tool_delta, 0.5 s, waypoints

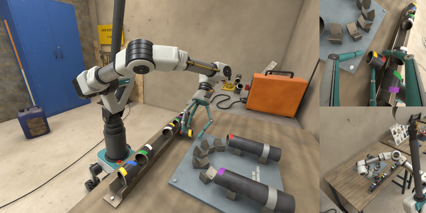R 145 363 555, -34 81 -49, -86 -5 52, 69, tips 0 -41 200, 36 21 200, -34 21 199. Camera 392, 1 39 92, 100 -2 0

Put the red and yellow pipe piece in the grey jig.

R500499501501466499503t500500500i500501500m494502501
